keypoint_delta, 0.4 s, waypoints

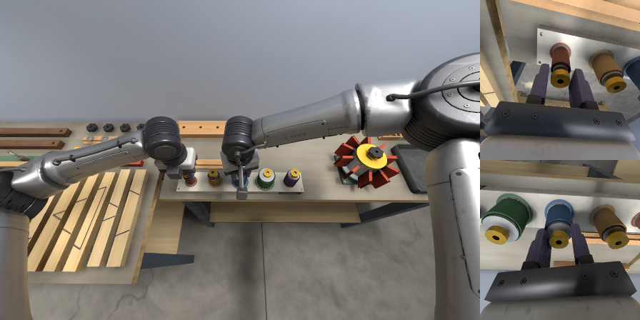R -1 486 230, 0 100 0, -97 0 -24, 33. L -169 486 229, 0 100 0, 100 0 0, 33. Base. Head 0 61. Camera 1450, 0 87 49, 100 0 0

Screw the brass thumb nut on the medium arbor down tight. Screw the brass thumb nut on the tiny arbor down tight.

R501501500464500524535500475 L500500500471499532529499468 B500500500
